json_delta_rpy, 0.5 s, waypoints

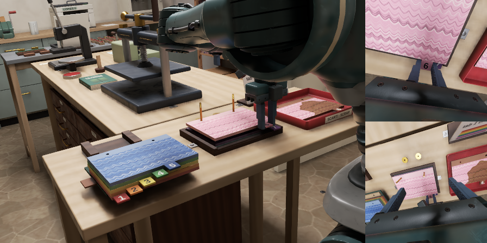R 502 -186 208, 2 -1 -100, -18 -98 0, 110. L 351 -150 46, 0 0 -100, -16 -99 0, 26. Base. Camera -252 615 423, 74 -58 -35, -64 -77 -8

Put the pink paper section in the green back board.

{"right": {"position": {"x": 0.0, "y": -0.2, "z": -0.1}}, "left": {"position": {"x": 0.0, "y": 0.3, "z": -12.0}, "rotation": {"roll": 0.1, "pitch": -0.4, "yaw": 0.0}, "grip": 0.00}, "base": {"forward": -0.1, "left": 0.2, "turn_left": 0.0}}
